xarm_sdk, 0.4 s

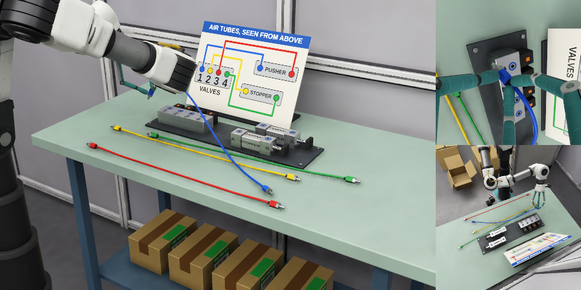R 604 -49 139, 47 -21 -86, 58 -67 47, 12, tips 0 -20 199, 7 6 199, -7 5 199. Base. Camera -763 -1052 759, 78 44 -44, 48 -88 -3
arm.set_servo_cartesian([603.7, -48.6, 139.4, 151.3, -11.1, 46.8])
arm.set_gripper_position(61)
arm.move_thumb(0.0, -20.4, 198.9)
arm.move_index(7.0, 5.7, 198.7)
arm.move_middle(-6.8, 5.1, 198.7)
base.move(0.0, 0.0, 0.0)

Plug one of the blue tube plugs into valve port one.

arm.set_servo_cartesian([643.7, -72.8, 128.0, 135.1, -4.6, 58.5])
arm.set_gripper_position(126)
arm.move_thumb(0.0, -20.3, 198.9)
arm.move_index(-18.7, 3.2, 188.4)
arm.move_middle(19.2, 3.0, 188.3)
base.move(0.0, 0.2, 0.0)
